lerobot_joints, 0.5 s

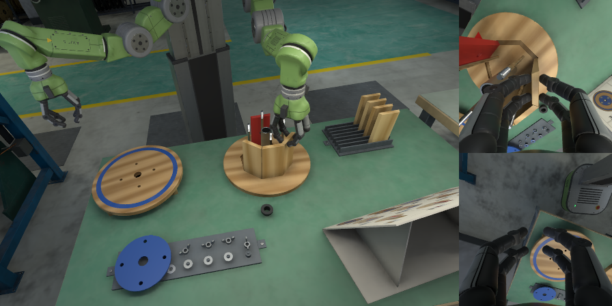R joints 75 -29 83 59 119 149 -52, 175 -558 211, 0 0 -100, -10 99 0, 24, tips 19 -20 147, 18 20 146, -18 20 147, -18 -20 146. L joints -18 13 47 43 135 128 0, 560 37 149, 0 0 -100, 89 45 0, 11, tips 19 13 146, 18 -14 146, -18 -13 147, -18 14 146. Torso joints 807. Base. Camera 1041 -330 660, -68 25 -68, 42 90 -9
{"right_j1.pos": 75.4, "right_j2.pos": -28.7, "right_j3.pos": 82.7, "right_j4.pos": 59.2, "right_j5.pos": 118.8, "right_j6.pos": 149.2, "right_j7.pos": -52.3, "right_grip.pos": 19, "right_thumb_x.pos": 18.8, "right_thumb_y.pos": -19.8, "right_thumb_z.pos": 147.0, "right_index_x.pos": 18.4, "right_index_y.pos": 20.4, "right_index_z.pos": 146.2, "right_middle_x.pos": -18.4, "right_middle_y.pos": 19.7, "right_middle_z.pos": 146.9, "right_ring_x.pos": -18.4, "right_ring_y.pos": -20.4, "right_ring_z.pos": 146.1, "left_j1.pos": -18.3, "left_j2.pos": 12.5, "left_j3.pos": 46.6, "left_j4.pos": 42.7, "left_j5.pos": 134.6, "left_j6.pos": 127.6, "left_j7.pos": -0.5, "left_grip.pos": 9, "left_thumb_x.pos": 18.5, "left_thumb_y.pos": 12.7, "left_thumb_z.pos": 146.0, "left_index_x.pos": 18.4, "left_index_y.pos": -14.2, "left_index_z.pos": 145.9, "left_middle_x.pos": -18.4, "left_middle_y.pos": -13.3, "left_middle_z.pos": 146.7, "left_ring_x.pos": -18.4, "left_ring_y.pos": 13.6, "left_ring_z.pos": 146.2, "t1.pos": 807.3, "forward.pos": 0.0, "left.pos": 0.0, "turn_left.pos": 0.0}

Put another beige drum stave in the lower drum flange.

{"right_j1.pos": 75.4, "right_j2.pos": -28.8, "right_j3.pos": 82.7, "right_j4.pos": 59.2, "right_j5.pos": 118.8, "right_j6.pos": 149.2, "right_j7.pos": -52.4, "right_grip.pos": 19, "right_thumb_x.pos": 18.7, "right_thumb_y.pos": -19.8, "right_thumb_z.pos": 147.0, "right_index_x.pos": 18.4, "right_index_y.pos": 20.3, "right_index_z.pos": 146.2, "right_middle_x.pos": -18.4, "right_middle_y.pos": 19.6, "right_middle_z.pos": 147.0, "right_ring_x.pos": -18.4, "right_ring_y.pos": -20.8, "right_ring_z.pos": 146.1, "left_j1.pos": -18.2, "left_j2.pos": 12.1, "left_j3.pos": 49.2, "left_j4.pos": 42.4, "left_j5.pos": 132.8, "left_j6.pos": 130.5, "left_j7.pos": -2.4, "left_grip.pos": 12, "left_thumb_x.pos": 18.5, "left_thumb_y.pos": 15.6, "left_thumb_z.pos": 145.9, "left_index_x.pos": 18.4, "left_index_y.pos": -14.9, "left_index_z.pos": 145.8, "left_middle_x.pos": -18.4, "left_middle_y.pos": -15.3, "left_middle_z.pos": 146.7, "left_ring_x.pos": -18.4, "left_ring_y.pos": 15.8, "left_ring_z.pos": 146.2, "t1.pos": 807.3, "forward.pos": -0.1, "left.pos": 0.3, "turn_left.pos": 0.0}
